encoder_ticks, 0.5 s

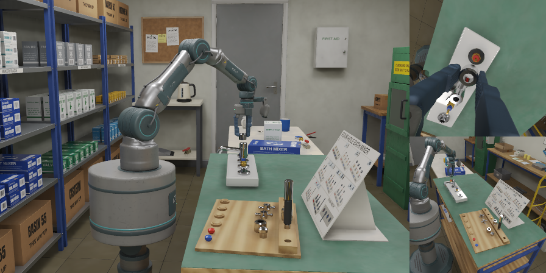R joints -48 41 78 -1 61 127, 466 476 163, 0 -1 -100, 98 20 0, 36. Torso joints 175. Base. Camera 395 -1672 528, -6 98 -17, 100 6 0
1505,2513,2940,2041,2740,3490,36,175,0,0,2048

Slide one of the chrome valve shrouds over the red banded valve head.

1489,2544,2901,2047,2742,3503,26,175,0,0,2048
